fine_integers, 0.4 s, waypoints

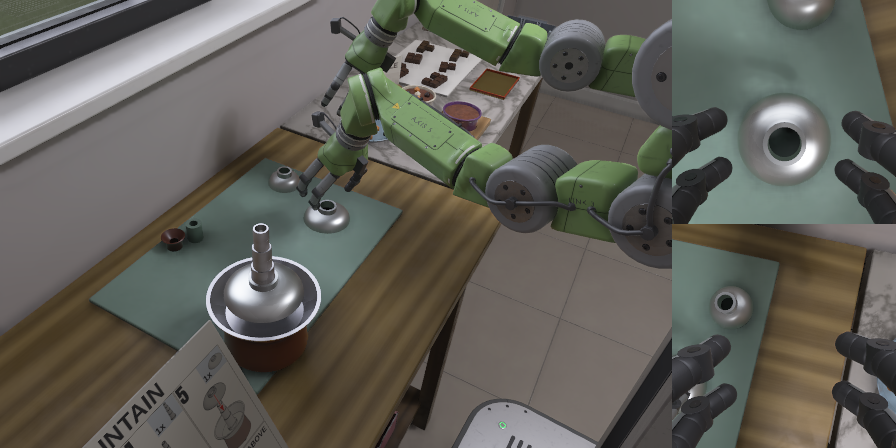R 676 -83 195, 42 14 -90, 30 -95 0, 67, tips 18 -42 147, 18 41 146, -18 41 146, -18 -41 146. L 598 72 84, 35 -7 -93, -21 -98 0, 73, tips 18 44 146, 18 -45 147, -18 -44 146, -18 44 147. Base. Camera 106 842 765, 40 -65 -64, -83 -55 5
67646,-8307,19467,-29549,-4607,-6892,6659,1849,-4153,14667,1842,4106,14636,-1842,4120,14641,-1842,-4148,14625,59812,7205,8425,30374,-3239,5633,7288,1848,4436,14627,1842,-4452,14672,-1842,-4370,14622,-1842,4431,14691,0,0,0

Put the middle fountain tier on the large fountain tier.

67639,-8313,19472,-29559,-4575,-6876,6676,1851,-4174,14678,1842,4119,14631,-1842,4150,14643,-1842,-4173,14624,60928,6950,5323,30376,-3240,5633,4276,1848,2752,14707,1842,-2886,14675,-1842,-2757,14692,-1842,2858,14695,-10,-21,-4
